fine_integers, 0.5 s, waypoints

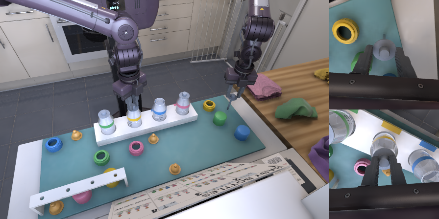R 399 -57 149, 0 0 -100, -50 87 0, 18. L 433 369 107, 0 0 -100, 39 92 0, 38. Base. Camera 905 -138 670, -63 26 -73, 35 94 3
39899,-5696,14925,-8157,30320,-28,1761,43255,36917,10686,6241,30785,4,3760,0,0,0

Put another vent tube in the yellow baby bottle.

39900,-5681,14866,-8162,30331,-49,4461,43247,36926,10679,6244,30793,-16,0,0,-3,3
